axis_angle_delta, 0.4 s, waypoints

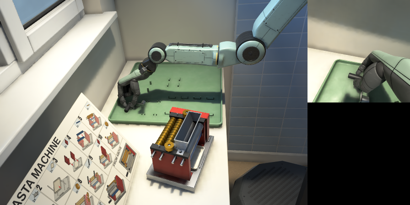R 529 526 25, -18 29 -94, 87 49 -2, 6, tips 18 39 148, 22 73 150, 8 54 76, -13 51 67. Base. Camera -366 913 720, 70 -40 -59, -56 -82 -11

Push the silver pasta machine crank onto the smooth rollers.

position: 0.6 -0.9 2.8; gripper: 1.4; thumb: 0.1 -0.5 0.1; index: -0.2 0.6 0.0; middle: 0.0 0.0 0.8; ring: 0.0 -0.4 1.0
base: 0.0 0.0 0.0
